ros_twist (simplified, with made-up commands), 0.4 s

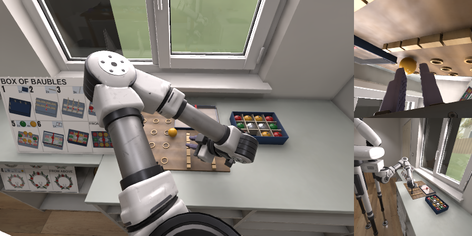R 611 70 66, 38 67 -63, -92 20 -34, 20. Base. Head 16 45. Camera 248 22 560, 68 19 -71, 28 -96 0

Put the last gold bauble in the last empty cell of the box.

twist: {linear: {x: 0.023, y: 0.037, z: 0.014}, angular: {x: -0.34, y: 0.19, z: 0.00}}
gripper: {position: 0.020}
cmd_vel: {linear: {x: 0.000, y: 0.000}, angular: {z: 0.000}}
head: {pan: 0.00, tilt: 0.00}
